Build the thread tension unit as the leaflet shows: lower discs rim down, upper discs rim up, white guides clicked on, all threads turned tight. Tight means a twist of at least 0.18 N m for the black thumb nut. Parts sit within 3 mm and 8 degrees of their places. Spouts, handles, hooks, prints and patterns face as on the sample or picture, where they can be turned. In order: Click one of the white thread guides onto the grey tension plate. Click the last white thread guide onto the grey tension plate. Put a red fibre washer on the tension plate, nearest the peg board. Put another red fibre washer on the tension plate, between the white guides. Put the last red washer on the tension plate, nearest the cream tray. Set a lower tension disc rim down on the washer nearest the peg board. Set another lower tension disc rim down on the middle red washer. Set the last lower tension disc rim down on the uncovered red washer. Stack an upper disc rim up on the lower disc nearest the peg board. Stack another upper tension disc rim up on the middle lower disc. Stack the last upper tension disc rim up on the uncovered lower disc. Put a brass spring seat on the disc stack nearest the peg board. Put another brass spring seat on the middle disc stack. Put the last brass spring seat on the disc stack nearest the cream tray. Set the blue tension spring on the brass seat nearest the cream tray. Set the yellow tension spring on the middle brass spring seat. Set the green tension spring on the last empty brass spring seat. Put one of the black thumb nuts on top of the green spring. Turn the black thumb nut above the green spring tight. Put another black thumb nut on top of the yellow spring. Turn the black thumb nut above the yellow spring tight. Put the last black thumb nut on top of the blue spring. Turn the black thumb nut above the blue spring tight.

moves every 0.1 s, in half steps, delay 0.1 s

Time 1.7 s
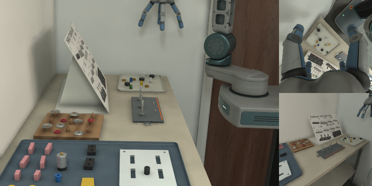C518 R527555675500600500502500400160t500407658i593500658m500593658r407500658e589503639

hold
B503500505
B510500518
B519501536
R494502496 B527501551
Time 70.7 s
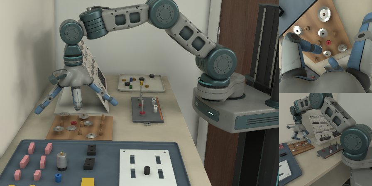C518 R455609532506600502474500597031t500475628i624500638m500525628r376500638e519529548

hold
hold
hold
hold
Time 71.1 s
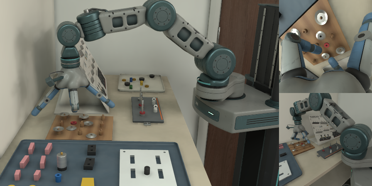C518 R453611531505600502474500597031t500475628i624500638m500525628r376500638e518531548

R499500502
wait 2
R499514502
R499528502
R499542502
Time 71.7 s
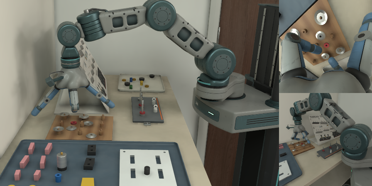C518 R453612531505600501474500597031t500475628i624500638m500525628r376500638e517531548

R500546500
R500538500
R500526500
R500516500499498502500
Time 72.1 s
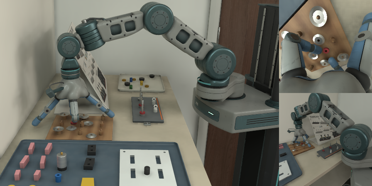C518 R453621531505600502475500597031t500475628i624500638m500525628r376500638e516534548

R500512500
hold
R500502500
hold
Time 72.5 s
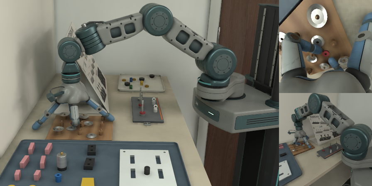C518 R453623531505600501474500596031t500475627i624500638m500525628r375500638e516534548

hold
Rr501500501
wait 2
Rt500505500m500495500
hold
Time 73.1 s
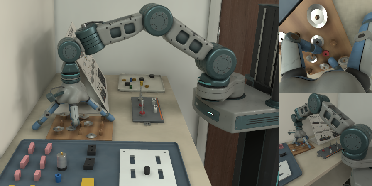C518 R453623531505600501474500596031t500475627i624500638m500525628r375500638e515534548

Rt500505500m500495500
Rt500505500m500495500
Rt500505500m500495500
Rt500505500m500495500
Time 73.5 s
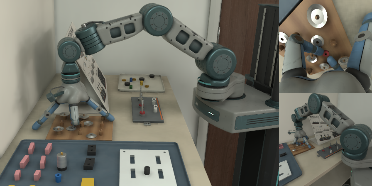C518 R453623531505600501474500596018t500481628i624500638m500519628r375500638e515534548

Rt500505500m500495500
Rt500505500m500495500
Rt500500499m500499499
Rt500501497i498500502m500497496r502500502
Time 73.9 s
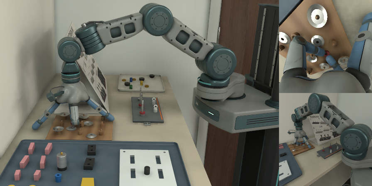C518 R453623531505600501474500596010t500486629i624500638m500515629r376500638e515534548

Ri496500504r504500504
Rt500503498i495500505m500497497r505500505
Ri494500505m500496498r507500506
Ri494500505r507500506
